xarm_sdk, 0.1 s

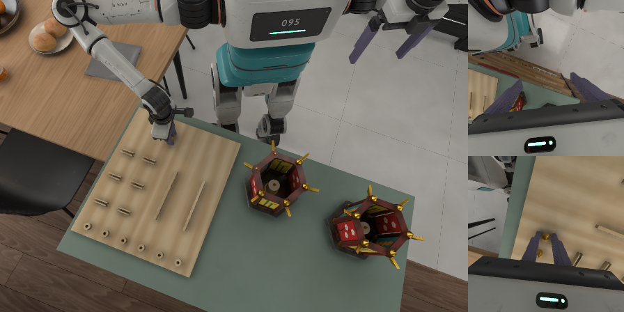R 256 -379 843, 0 0 -100, 95 -30 0, 30. L 242 236 1183, 0 0 -100, 0 100 0, 128. Base. Camera 674 -260 1772, -32 10 -94, 16 99 5
right.set_servo_cartesian([256.3, -378.6, 843.0, 179.9, 0.2, 72.4])
right.set_gripper_position(198)
left.set_servo_cartesian([241.5, 236.2, 1182.8, 180.0, 0.0, 180.0])
left.set_gripper_position(850)
base.move(0.0, 0.0, 0.0)

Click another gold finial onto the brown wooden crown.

right.set_servo_cartesian([256.2, -378.7, 843.2, 179.9, 0.2, 72.4])
right.set_gripper_position(0)
